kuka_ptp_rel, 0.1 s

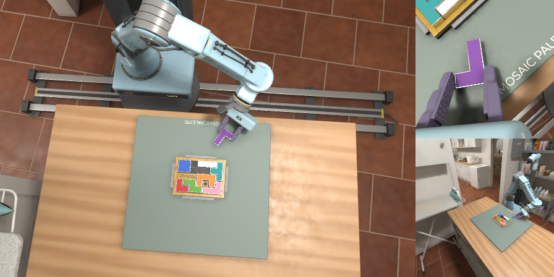R joints -45 27 29 108 -94 99 -74, 376 345 32, 67 -44 -60, -55 -83 0, 38. Torso joints 323. Base. Camera 633 323 1028, -22 -2 -98, -8 100 -1

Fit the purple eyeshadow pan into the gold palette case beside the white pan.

PTP_REL {A1 0.17, A2 -0.62, A3 -0.06, A4 -0.35, A5 0.08, A6 -0.13, A7 -1.23}
GRIP(27.0)
